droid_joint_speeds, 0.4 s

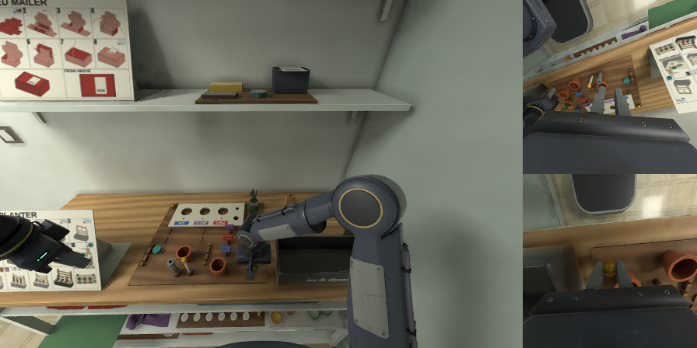R joints -29 43 10 107 -32 47 62, 371 21 74, 0 -1 -100, 0 100 -1, 23. L joints -41 -34 -40 101 -35 91 -29, 273 419 323, 23 -11 -97, 42 91 0, 17. Torso joints 550. Base. Camera 59 1 720, 81 -1 -59, -1 -100 0

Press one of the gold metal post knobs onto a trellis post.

[0.32, -0.54, 0.06, -0.10, 0.19, 0.56, -0.58, 0.99, 0.00, 0.00, -0.01, 0.00, 0.00, 0.00, 0.00, 0.85, 0.000, 0.000, 0.000, 0.000]
